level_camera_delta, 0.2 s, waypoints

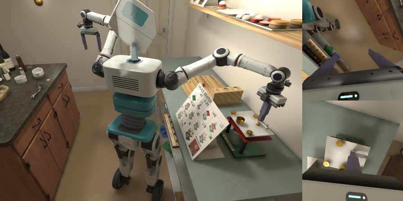R 594 615 728, 1 100 0, 21 0 -98, 0. L -481 453 1427, 0 100 0, -94 0 35, 128. Base. Camera 835, 0 56 83, 100 1 0

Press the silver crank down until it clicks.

R500522499500501501500 L502498499500500500500 B500500500
